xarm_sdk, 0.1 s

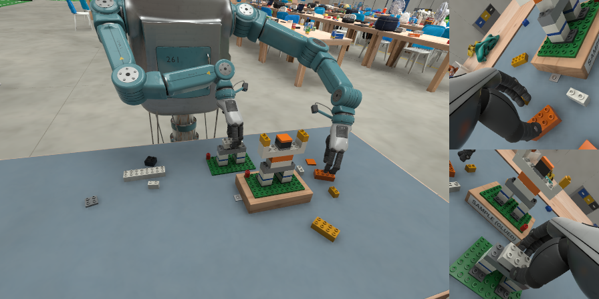R 416 113 101, 0 0 -100, 100 2 0, 25, tips 14 27 124, 23 68 125, 6 68 125. L 557 403 60, 0 0 -100, -89 45 0, 40, tips 15 -19 124, 24 -74 125, 7 -75 125. Base. Camera 1036 -114 524, -78 25 -57, 27 96 6
right.set_servo_cartesian([416.5, 113.3, 101.3, 179.8, 0.2, 91.0])
right.set_gripper_position(226)
right.move_thumb(14.2, 27.2, 124.0)
right.move_index(23.3, 67.6, 125.3)
right.move_middle(6.0, 67.8, 125.0)
left.set_servo_cartesian([556.9, 403.0, 60.2, -179.9, -0.1, -116.5])
left.set_gripper_position(358)
left.move_thumb(15.3, -19.0, 123.9)
left.move_index(24.2, -74.2, 125.4)
left.move_middle(6.9, -74.6, 125.0)
base.move(0.0, 0.0, 0.0)

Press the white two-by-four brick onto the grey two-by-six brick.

right.set_servo_cartesian([416.5, 113.3, 97.3, 179.8, 0.1, 90.9])
right.set_gripper_position(94)
right.move_thumb(16.3, 55.3, 114.0)
right.move_index(21.8, 52.8, 120.3)
right.move_middle(5.5, 52.9, 119.1)
left.set_servo_cartesian([556.8, 403.0, 60.1, -179.9, -0.1, -116.5])
left.move_thumb(14.6, -18.3, 124.0)
left.move_index(24.2, -74.5, 125.4)
left.move_middle(6.9, -74.7, 125.0)
base.move(-0.1, 0.3, 0.0)
